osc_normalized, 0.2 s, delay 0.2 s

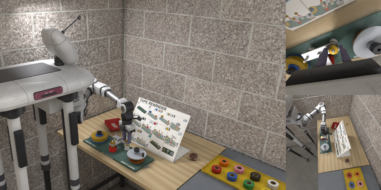R 518 -140 84, 0 0 -100, -13 -99 0, 38. Base. Camera -571 -1256 996, 69 63 -36, 68 -73 3

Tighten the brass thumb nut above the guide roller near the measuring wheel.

[0.001, 0.002, 0.000, 0.001, 0.007, 0.655, 0.31, 0.000, 0.000, 0.000]
